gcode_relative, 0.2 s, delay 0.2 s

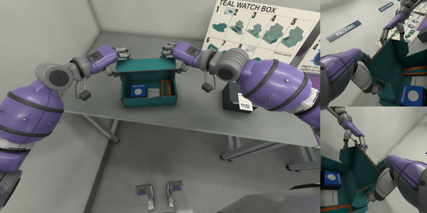R 495 -86 1027, 47 34 -81, 49 66 56, 57, tips 15 11 124, 21 82 125, 4 83 125, -12 83 121. L 499 95 1027, 46 -36 -81, -48 67 -56, 56, tips 15 -11 124, 24 -83 126, 6 -82 125, -10 -40 66. Base. Head -6 60. Camera 102 -7 1389, 49 -5 -87, -10 -99 0

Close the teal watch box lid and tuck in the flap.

T1 G91 G1 X-3.9 Y0.1 Z-3.1 A0.7 B-2.0 C0.4 S54.4
T2 G91 G1 X-3.6 Y0.5 Z-2.9 A-0.6 B-1.9 C-0.3 S54.2
T2 M100 (index) -0.1 1.2 -0.7
